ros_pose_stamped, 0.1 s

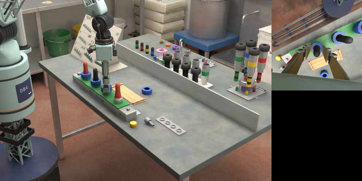R 657 43 101, 0 0 -100, -45 89 0, 54. Base. Camera 1461 -1376 939, -36 80 -47, 91 41 0
pose: {position: {x: 0.6572, y: 0.0432, z: 0.1007}, orientation: {x: -0.234, y: 0.972, z: 0.001, w: 0.001}}
gripper: {position: 0.0545}
base: {forward: 0.0000, left: 0.0000, turn_left: 0.000}

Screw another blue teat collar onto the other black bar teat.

pose: {position: {x: 0.6572, y: 0.0432, z: 0.0997}, orientation: {x: -0.174, y: 0.985, z: 0.001, w: 0.001}}
gripper: {position: 0.0514}
base: {forward: 0.0000, left: -0.0001, turn_left: 0.000}
